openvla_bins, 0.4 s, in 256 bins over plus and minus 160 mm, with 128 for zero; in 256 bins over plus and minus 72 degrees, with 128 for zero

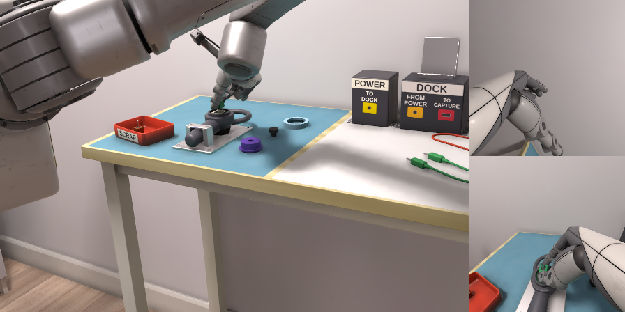R -30 -116 1171, -43 60 68, 53 -44 73, 5, tips 16 36 134, 17 64 136, 7 49 67, -11 46 60. L -453 -397 1341, 99 -14 6, 8 19 -98, 104, tips 9 10 133, 25 -112 135, 6 -113 135, -11 -113 131. Base. Camera 1185, -7 -93 -36

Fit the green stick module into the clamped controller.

128 134 130 128 128 127 0 128 128 128 128 128 128 128 128 128 128 128 128 128 128 128 128 128 128 255 128 128 128 128 128 128 128 128 128 128 128 128 128 128 128
